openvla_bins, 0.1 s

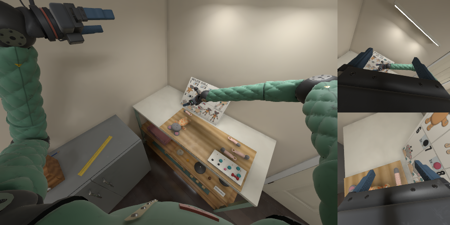R 181 -93 1014, -45 13 88, 75 -47 46, 110. L -207 -283 355, 70 -47 55, 68 19 -70, 110. Base. Camera 1618, 0 -69 -72

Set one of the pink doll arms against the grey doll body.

129 137 136 128 127 127 162 128 128 128 128 128 128 255 128 128 128
